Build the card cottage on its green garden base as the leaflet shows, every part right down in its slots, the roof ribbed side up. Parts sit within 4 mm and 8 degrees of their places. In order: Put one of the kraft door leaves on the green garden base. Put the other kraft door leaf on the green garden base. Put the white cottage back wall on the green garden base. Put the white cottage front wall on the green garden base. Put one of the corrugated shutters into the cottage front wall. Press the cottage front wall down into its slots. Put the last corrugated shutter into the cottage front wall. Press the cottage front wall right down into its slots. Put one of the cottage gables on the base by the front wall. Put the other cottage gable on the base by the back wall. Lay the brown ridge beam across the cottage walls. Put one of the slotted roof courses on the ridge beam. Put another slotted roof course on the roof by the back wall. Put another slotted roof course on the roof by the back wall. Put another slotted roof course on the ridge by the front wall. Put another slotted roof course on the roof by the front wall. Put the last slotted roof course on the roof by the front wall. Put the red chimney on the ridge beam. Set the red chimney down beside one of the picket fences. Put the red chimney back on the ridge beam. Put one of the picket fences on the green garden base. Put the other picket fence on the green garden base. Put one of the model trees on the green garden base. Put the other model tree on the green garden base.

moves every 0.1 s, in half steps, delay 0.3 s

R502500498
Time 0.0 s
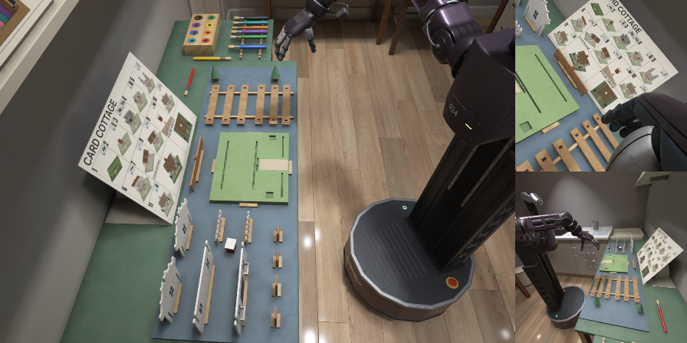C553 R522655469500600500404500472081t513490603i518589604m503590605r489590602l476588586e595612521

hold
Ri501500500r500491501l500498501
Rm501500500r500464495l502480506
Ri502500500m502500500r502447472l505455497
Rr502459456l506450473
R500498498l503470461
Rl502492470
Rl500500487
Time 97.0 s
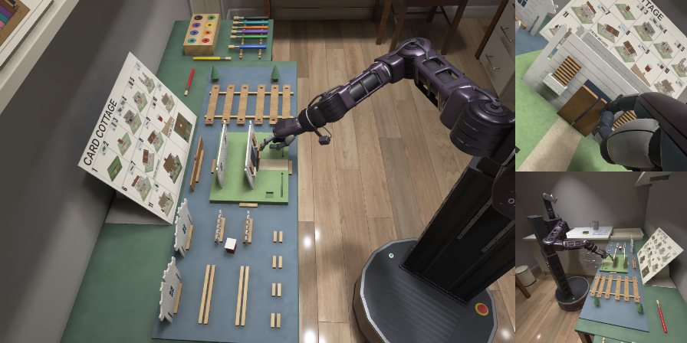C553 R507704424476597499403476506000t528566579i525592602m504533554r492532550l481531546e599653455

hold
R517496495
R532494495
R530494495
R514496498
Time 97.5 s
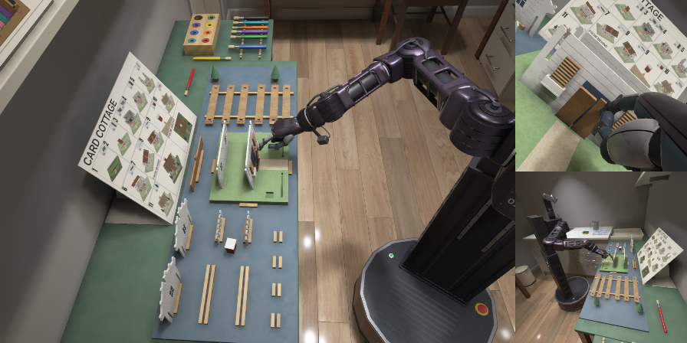C553 R508704424476597499403476506000t528566579i525592602m504533554r492532550l481531546e599653455

R508490497
R509482492
R507482479
R500494464
R491508461
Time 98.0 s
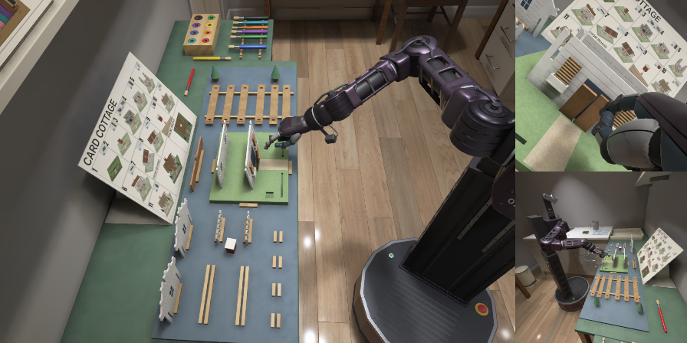C553 R512701423476597499403476506000t528566579i525592602m504533554r492532550l481531546e603652456

R487516470
R489514486
R497506492
hold
hold
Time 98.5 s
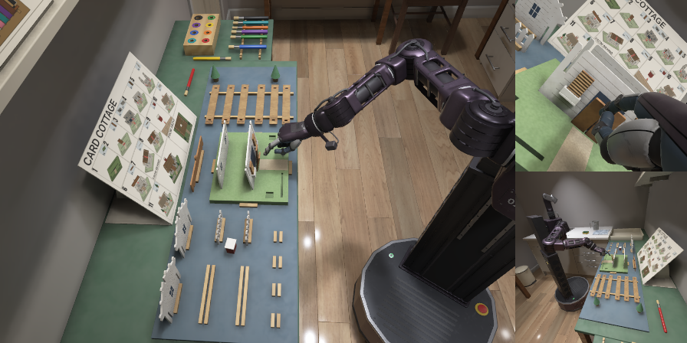C553 R511703417476597499403476506000t528566579i525592602m504533554r492532550l481531546e599655455

R494502499
R488504498
R484504499
R485500496e487506496
R488500498
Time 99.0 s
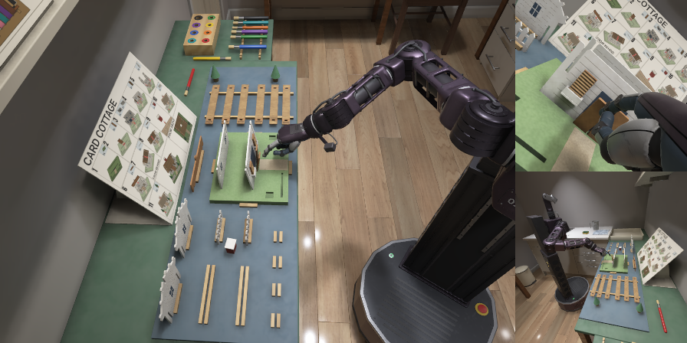C553 R510703417476597499403476506000t528566579i525592602m504533554r492532550l481531546e598655455

R489500498
hold
hold
hold
R515494495
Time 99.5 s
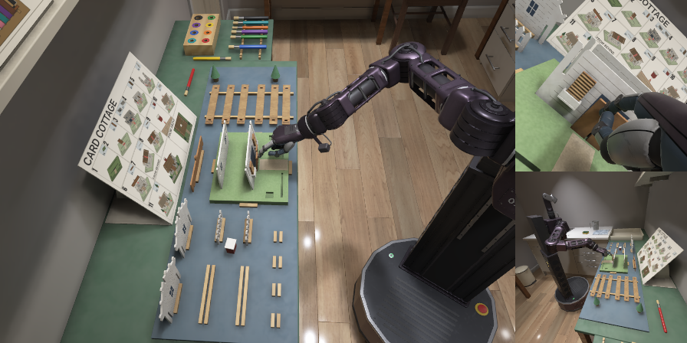C553 R507704417476597499403476506000t528566579i525592602m504533554r492532550l481531546e595656454

R530492495
R528494495
R514496498
R506492497
R508480497
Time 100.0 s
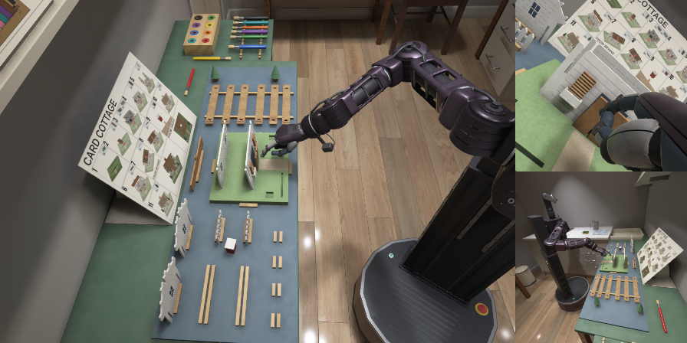C553 R511703417475597499403476506000t528566579i525592602m504533554r492532550l481531546e599656455

R508458497
R506438499
R502424498
R501426496e501462504
R499442496e500476502
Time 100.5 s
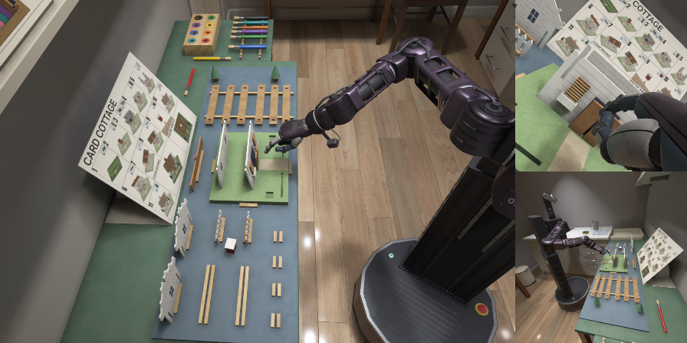C553 R512696417475597499403476506000t528566579i525592602m504533554r492532550l481531546e600651456

R500462498
hold
R501494496
hold
hold
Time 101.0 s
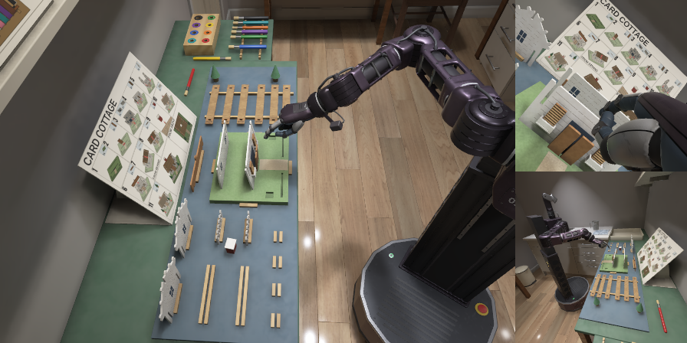C553 R512683417476597499403476506000t528566579i525592602m504533554r492532550l481531546e600645456

hold
R500500498t500498502
Rt499487513i498500501m500499510
Rt494460526i497498502m500509534r500501502l501500501
Rt490438523i496496503m500535547r500501504l501501502
Rt488441510i497497502m501554537r500502505l501501503
Rt490460499m501546516
hold
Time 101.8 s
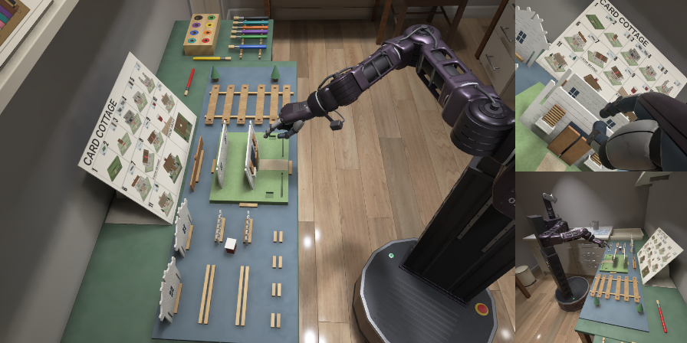C553 R512683417476597499403476506000t526551594i523592602m504532569r492532550l482531546e600645456

Rm500509499l500500501
hold
B502496505
B508486517
B517473535
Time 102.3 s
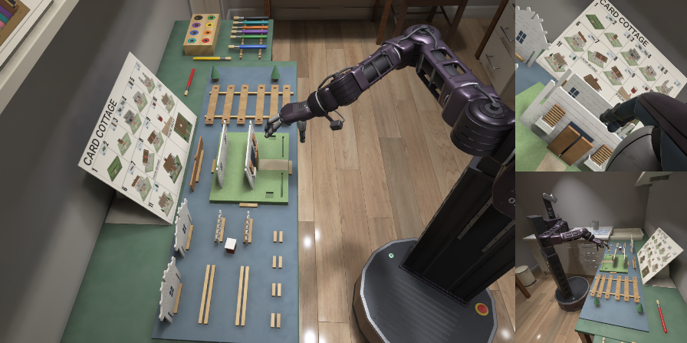C553 R512683417476597499403476506081t513490603i520589604m505589605r492534555l482532549e600645456

B525462550
B529456557
B528458555
R506496499500500500500 B522465546
B514477530
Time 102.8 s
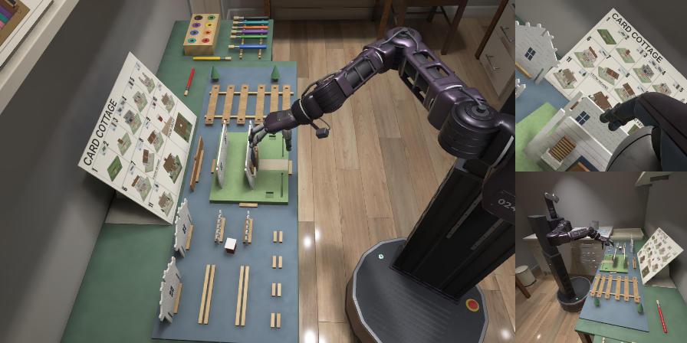C553 R494683402476597496403476495081t513490603i520589604m505589605r492534555l482532550e572645450

hold
hold
hold
hold
hold
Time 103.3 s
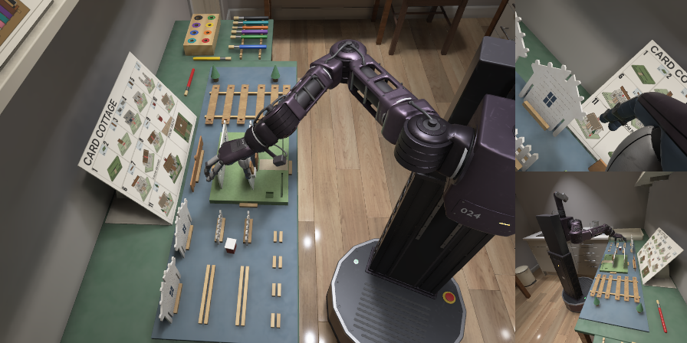C553 R476684385477597494404476485081t513490603i520589604m505590605r492534555l482532550e554645443

hold
hold
hold
R493492493500502500500t500514501i500491501m500490500
R479486483502504498500t500516501i500488501m500488500
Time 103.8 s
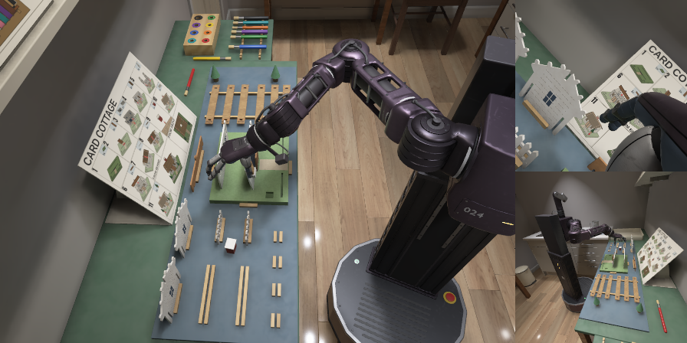C553 R476683386477597494404476485081t513490603i520589604m505590605r492534555l482532550e554645443

R454488467503510493500t500513500i500488500m500488500
R431496451503514491500t500511500i500490500m500488500
R410500438502518489500t499514500i500489500m500488500
R401502432504520489500t500515500i500489500m500488500
R404502433504520489500t500512500i500489500m500488500
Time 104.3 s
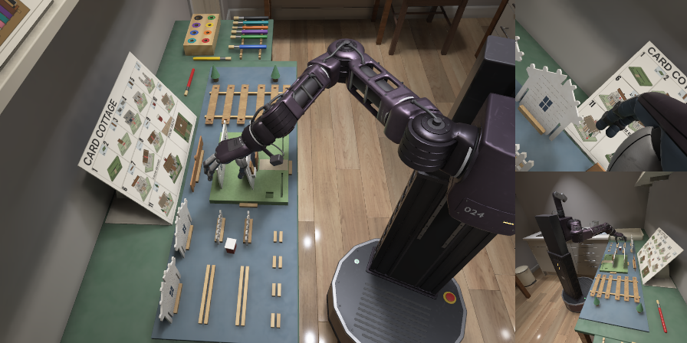C553 R471681382479598495403479489057t513506604i520575605m505576605r492534555l482532550e543643438

R415502439502518489500t500509500i500488500m500488500
R440508455501514494500t500503500i500494500m500495500
R467512473502508498500t500503500i500494500m500495500
R486510490t500504499i500497499m500497499
Rt501516494i499491497m500491496r500500498l500501499
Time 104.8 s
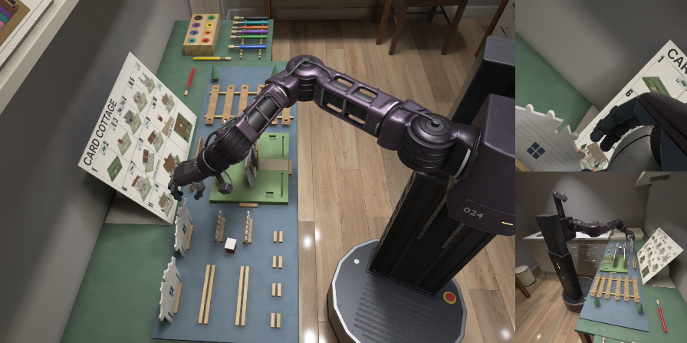C553 R449682368489599500401489503021t513524605i520557606m505557605r492534555l482532550e519641419

Rt500506498i500496499m500497499r499500500l500501500
Rt501512496i499493498m500494498r500500498l500501499
Rt500491503i501504501m500504502r500500501l500500501
Ri501504502m500503502
Rt499490503
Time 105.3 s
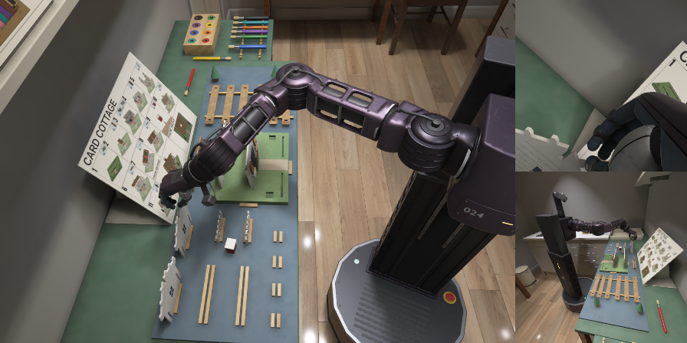C553 R446684366489599501401489505003t513534601i519549604m505550603r491534554l482533549e518641417

hold
hold
hold
hold
hold
hold
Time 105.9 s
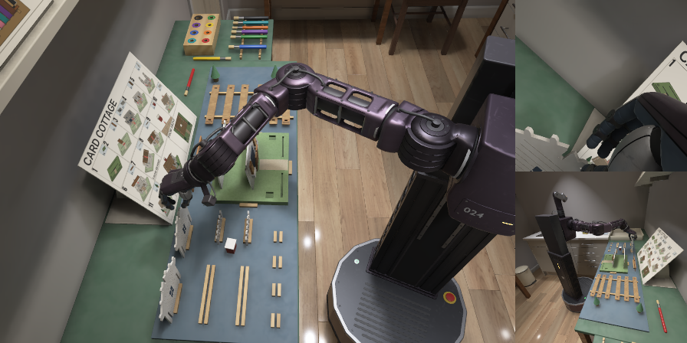C553 R446684366489599501401489505014t512526604i520552606m505553605r492534555l482533550e518641417

Re498388478
Re497372472
Re496370464
R504496485500498500500e493392457
Re495416458
Re496440462
Re499452468
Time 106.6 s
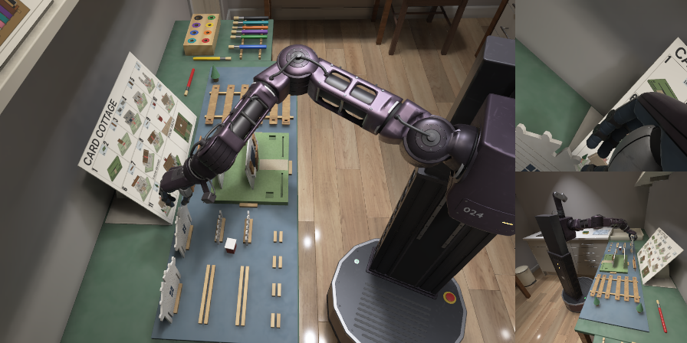C553 R445684367489599501401489506014t512526604i520552606m505553605r492534555l482533550e518624413

Re500450462
Re499452458
Re500452451
Re499454447
Re501456443
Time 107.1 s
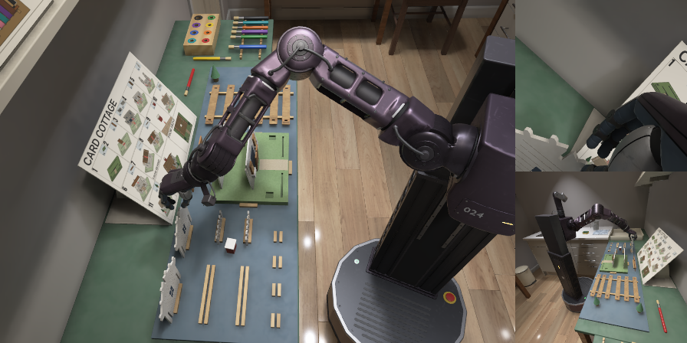C553 R446684366489599501401489506014t512526604i520552606m505553605r492534555l482533550e518610404

Re500462439
Re500466437
R502490502e504472449
R503480508
R510474533500500498500
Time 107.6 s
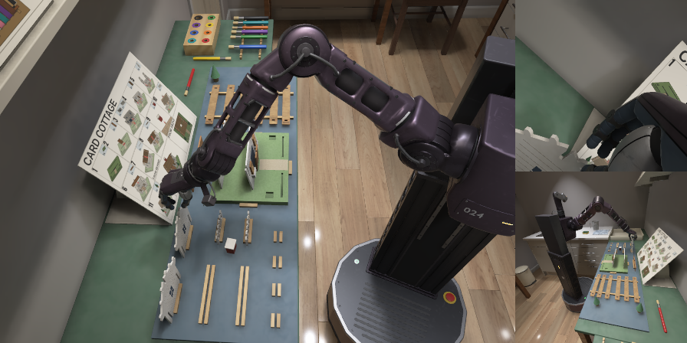C553 R446684365489599501401489506014t512526604i520552606m505553605r492534555l482533550e518599390

R519478566499500494500
R528486595501500492500
R537496609501500492500
R549502611501500492500
R565506607499500492500
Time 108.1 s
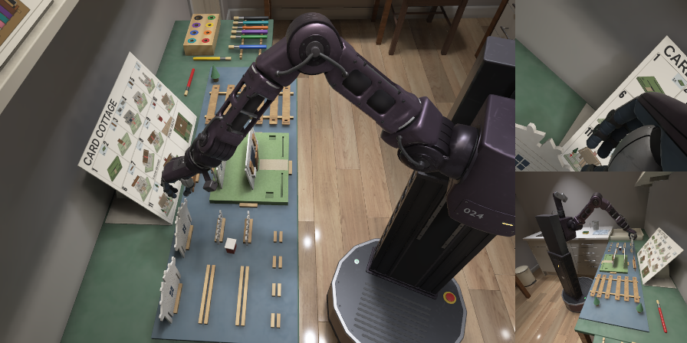C553 R448680376492600500400492506014t512526604i520552606m505552605r492534555l482533550e523593389

R577504596501502492500
R590504588501502492500
R598504579501500492500
R602506574501500492500
R585506559501500494500
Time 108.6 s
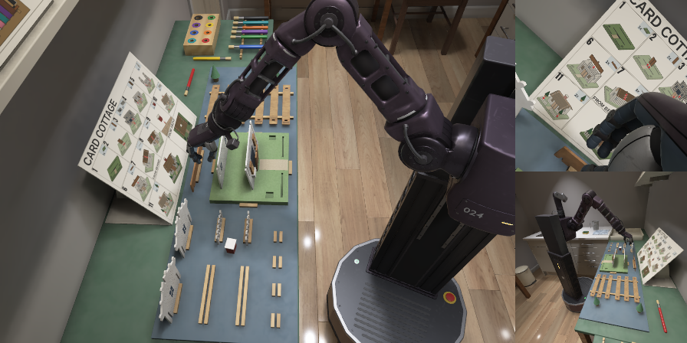C553 R464681402498600500400498506014t512526604i520552606m505552605r492534555l482533550e534589405

R557506535
R534508519501500496500
R523508514
R521506515e502496498
R523506514e499494494
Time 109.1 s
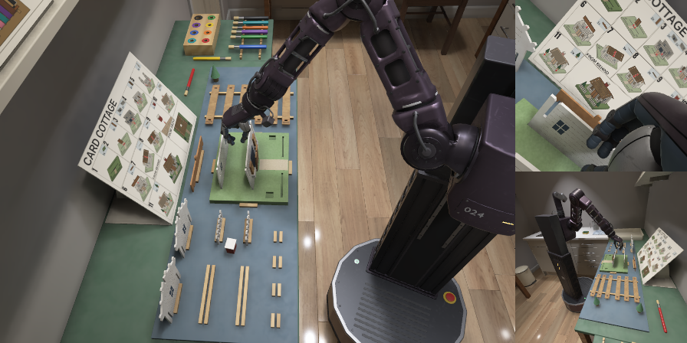C553 R481682415502600499400502506014t512526604i520552606m505552605r492534555l482533550e548588417

R522514510
R517522505500500498500
R509520503
hold
hold
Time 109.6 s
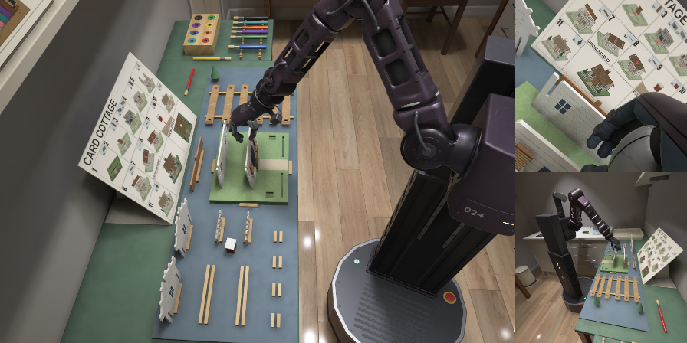C553 R486686418504600499400504506014t512526604i520552606m505552605r492534555l482533550e549588418

hold
hold
R501510496
R501520496
R503528495
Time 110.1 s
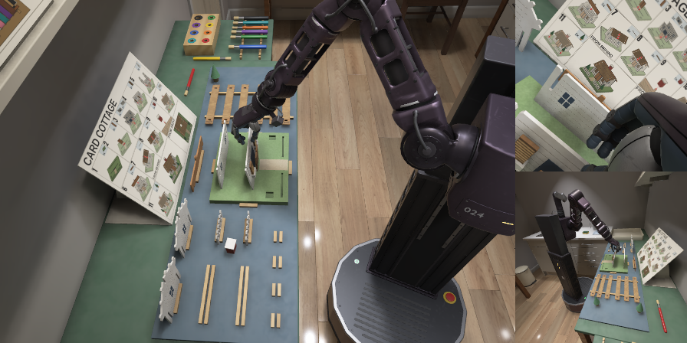C553 R486687418504600500400504506014t512526604i520552606m505552605r492534555l482533550e549589419

R501524496
R501516496
hold
R502500498
Rt500505500i500494500m500495500
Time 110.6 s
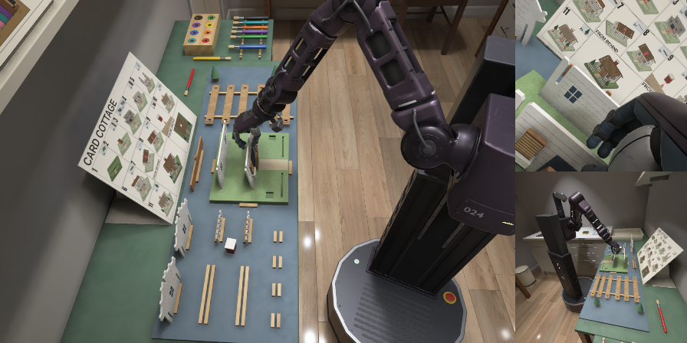C553 R486692418504600499400504506014t512526604i520552606m505552605r492534555l482533550e547593421

hold
Rt500505500i500493499m500495500
Rt500505500i499493499m500495500
Rt500504500m500495500
Rt501506498i499497499m500497499
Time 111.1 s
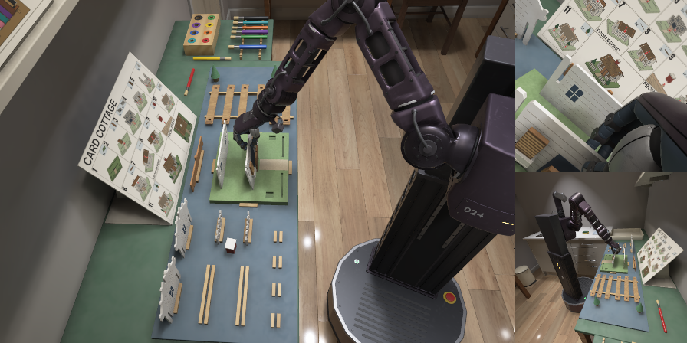C553 R487692418504600499400504506004t512530604i520546606m505548605r492534555l482533550e547593422

Rt503522490i497490495m499492494r500500498l501500498
Rt505534480i496484491m499486490
Rt506536477i495481490m499483489r500500497
R508498497501500508500i496480489l500500498
R516498497503500516500t506534478r500500498
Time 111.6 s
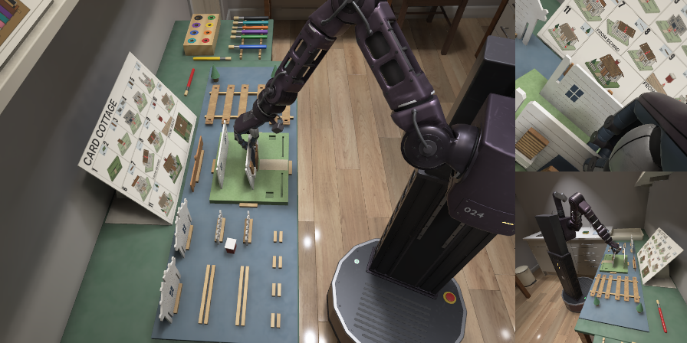C553 R486692418504600499400504506000t513533604i520544605m504545605r492534554l482533549e547593422

R522500498504500522500i495480489m499482489r500500498l500500498e547528549
R520500499502500522500r500500498l501501498e526514524
R514500498e507502503
R506500497t505534478r500500498l500501498
hold
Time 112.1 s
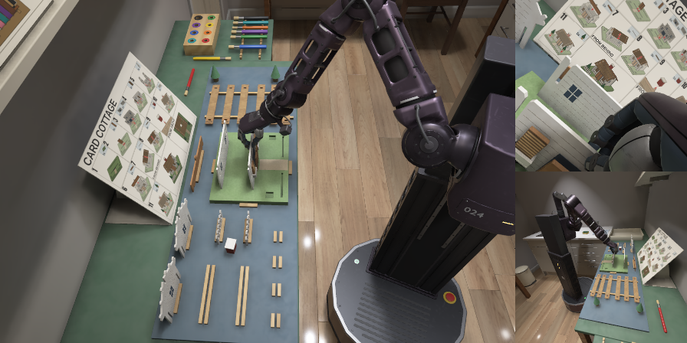C553 R489692418492600501401492506000t513534604i520544605m505545605r492534550l482533546e554597429

hold
Rr500501499l500501499
Rt502519491i497489495m499491495
Rt499500500i500499500m500499500r500500501l500500501
Rt500498500i500502500m501502500r500499501l500499501
Rt500497500i500504500m501504500
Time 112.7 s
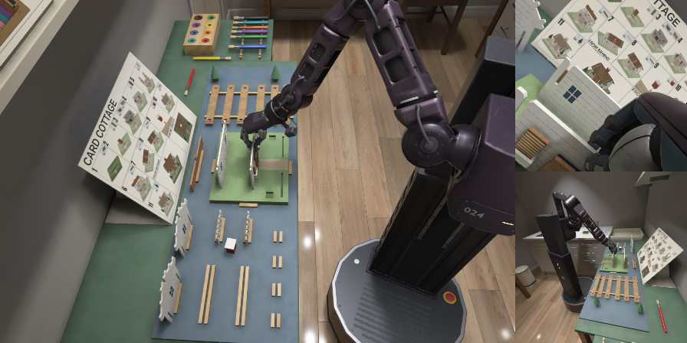C553 R490692418490599501401490506000t513534604i520544605m505545605r492534548l482535543e554596428

Rt500495500i501508500m500507500r500500502l500500501
Rt500494500i500507500m500506500r500500502l501499503
Rt500496500i500504500r500501504
R501498496r500500503l500500502
Rr500500503l500500502
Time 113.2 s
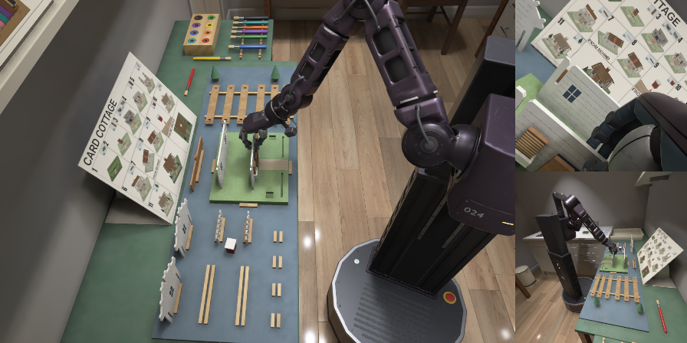C553 R490692418490599501401490506012t512528604i521552606m505552605r492534550l482534545e554596428

hold
Rr500500502
Rl500500501
R500494498500500502500e495494493
R500486498l500499501e488480480
R502480498e482468465
R501478496e479464457
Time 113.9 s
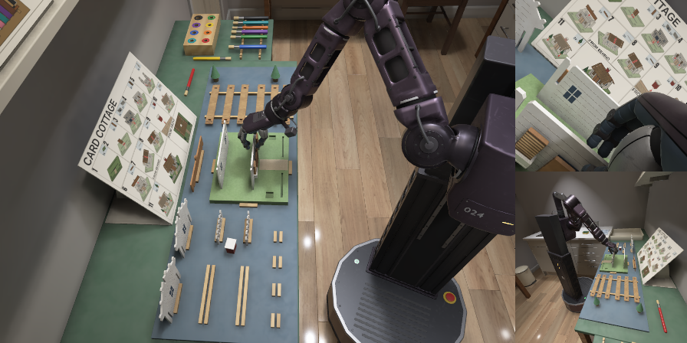C553 R490692418490599501401490506014t512526604i520553605m505553605r492534555l482533549e554596428

R501484496e482474463
Re488486480
R502496498
hold
hold
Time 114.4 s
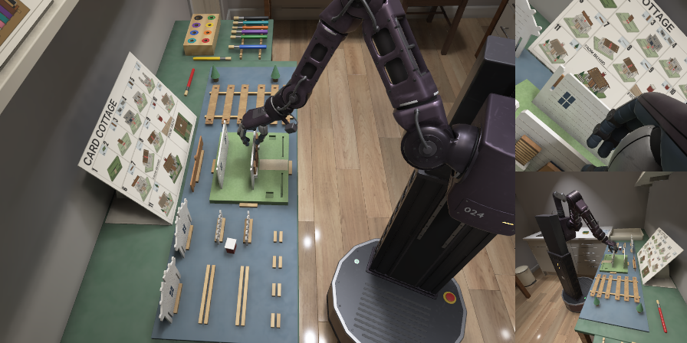C553 R490688418489599501401489506015t512526604i520553605m505553605r492534555l482532550e550589420

hold
R502490498e498492500
R502474498e498476500
R502460498e498462502
R502458498e496460503
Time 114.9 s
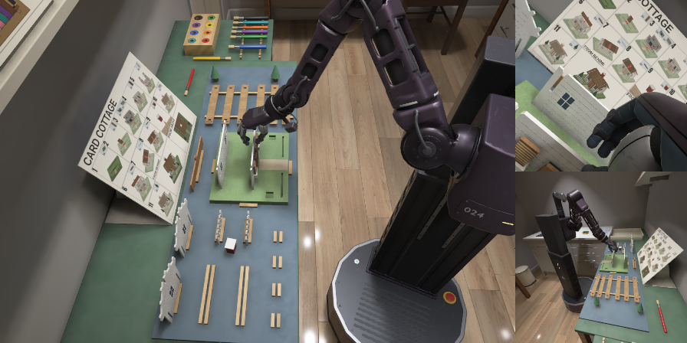C553 R490688418489599501401489506015t512526604i520553605m505553605r492534555l482532550e550589419

R502468498e496470503
Re496486501
hold
hold
hold
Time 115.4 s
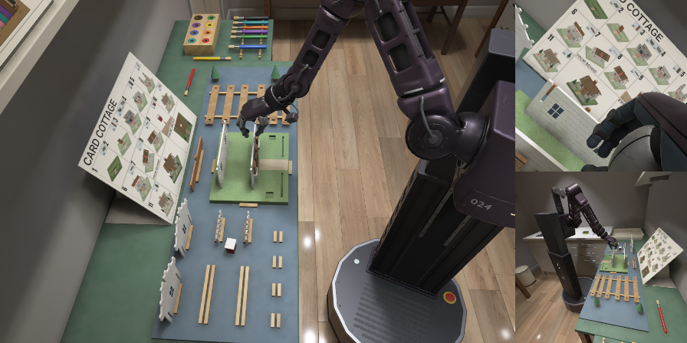C553 R490680418489599501401489506015t512526604i520553605m505553605r492534555l482532550e550581420

hold
B499500501
B495500509
B489499521
B481497535
B474496547
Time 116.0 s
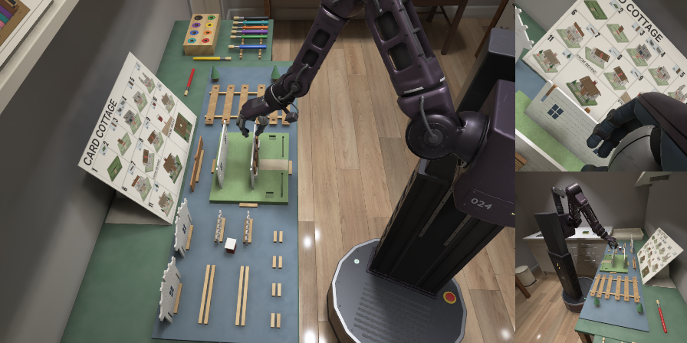C553 R490680418489599501401489505015t512526604i520553605m505553605r492534555l482532550e550581419

B468495558
B463494567
R502498498 B460493574
B457493579
B457492580
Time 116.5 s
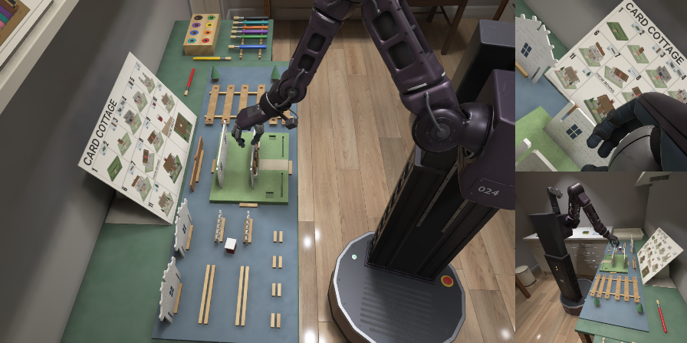C553 R487680408489599499401489490015t512526604i520553605m505553605r492534555l482532550e547581419

B456492579
B458493576
B461494571
B465494565
B471495554
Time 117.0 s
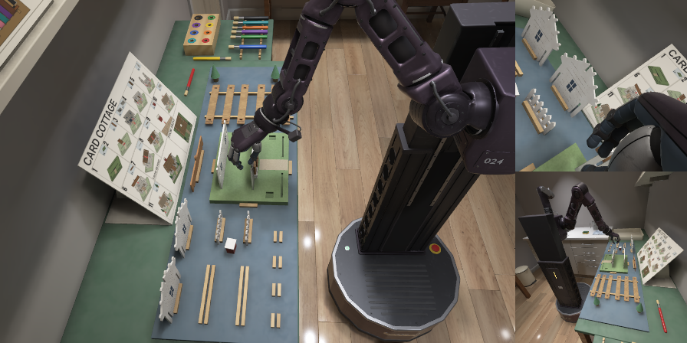C553 R486680391490599496408489463015t512526604i520553605m505553605r492534555l482532550e540581418

B476496544
B484498530
B491499517
hold
hold
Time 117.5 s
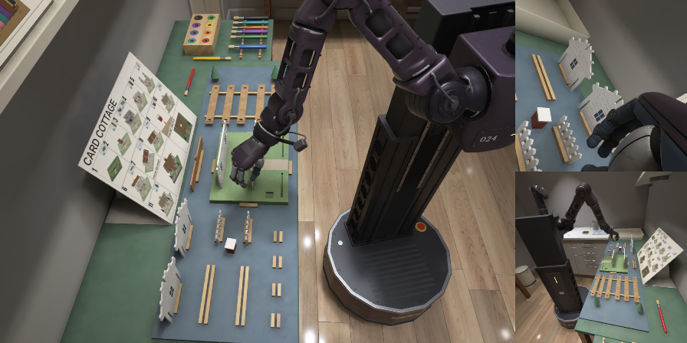C553 R488680378491599494417489445015t512526604i520553605m505553605r492534555l482532550e536581415

hold
hold
hold
R495492497498504500500
R485488492498508498500
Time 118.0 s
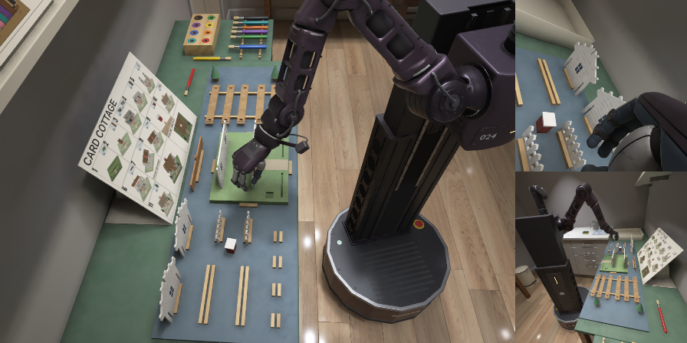C553 R488680377491599494418489444015t512526604i520553605m505553605r492534555l482532550e535581415

R460492489494518499500
R438500484489526498500e473524486
R424508480487534496500e465534484
R421510479485536496500e462536480
R421510479486536498500e462536470
